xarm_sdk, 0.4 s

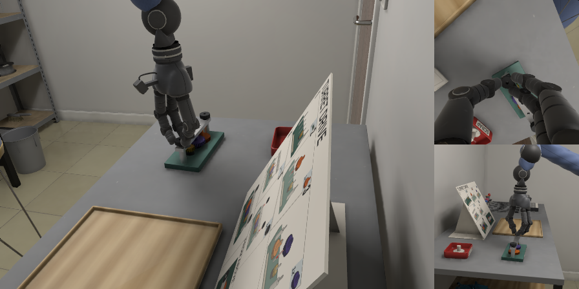R 709 -60 906, 1 -1 -100, -56 83 -2, 15, tips 0 -21 176, 15 18 178, -15 15 177. Base. Camera 795 -805 1282, -1 88 -48, 100 -4 -8
arm.set_servo_cartesian([708.9, -59.6, 905.9, -179.1, 0.3, -146.1])
arm.set_gripper_position(82)
arm.move_thumb(0.0, -21.0, 176.1)
arm.move_index(15.2, 17.7, 177.7)
arm.move_middle(-15.2, 14.7, 177.0)
base.move(0.0, 0.0, 0.0)

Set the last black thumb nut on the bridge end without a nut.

arm.set_servo_cartesian([707.1, -60.0, 904.5, -179.7, 0.3, -191.9])
arm.set_gripper_position(0)
arm.move_thumb(0.0, -10.2, 172.4)
arm.move_index(15.2, 9.6, 174.8)
arm.move_middle(-15.2, 9.2, 174.8)
